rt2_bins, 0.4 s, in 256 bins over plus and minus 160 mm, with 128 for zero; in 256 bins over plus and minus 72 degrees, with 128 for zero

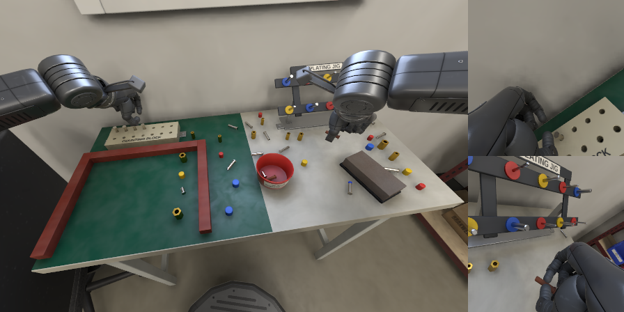R 534 -201 69, 1 -1 -100, 80 -60 1, 0, tips 18 36 105, 19 54 107, 6 45 63, -10 42 56, -22 41 51. L 566 356 65, 12 2 -99, -96 -23 -12, 7, tips 17 -32 106, 18 -63 108, 6 -44 74, -10 -40 66, -22 -39 60. Base. Camera 161 11 406, 64 9 -76, 12 -99 -2

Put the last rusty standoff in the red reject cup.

0 87 196 124 128 128 165 255 128 128 128 128 128 128 128 128 128 128 128 128 128 128 128 128 128 128 128 128 128 237 128 128 128 128 128 128 128 128 128 128 128 128 128 128 128 128 128 128
